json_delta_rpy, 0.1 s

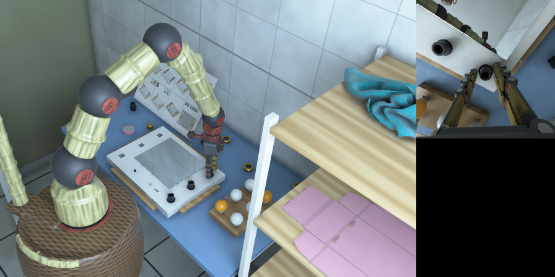R 509 -237 60, 1 0 -100, 98 19 1, 38. Base. Camera -645 -665 1307, 70 27 -66, 40 -92 5

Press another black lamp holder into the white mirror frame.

{"arm": {"position": {"x": 0.8, "y": -0.4, "z": 8.1}, "rotation": {"roll": 0.0, "pitch": 0.0, "yaw": 0.5}, "grip": 0.39}}
